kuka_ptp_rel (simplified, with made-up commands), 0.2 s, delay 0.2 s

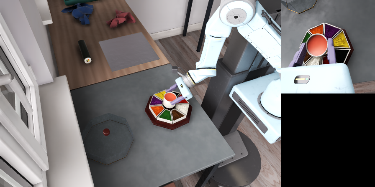R joints 119 45 -13 137 -15 -73 -153, -181 -416 97, -11 -82 -57, -99 12 2, 57. Torso joints 517. Base. Camera 384 -785 865, -60 24 -76, 37 93 1

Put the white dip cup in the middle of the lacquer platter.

PTP_REL {A1 0.00, A2 0.16, A3 0.03, A4 0.07, A5 0.19, A6 -0.24, A7 -0.06}
GRIP(51.5)
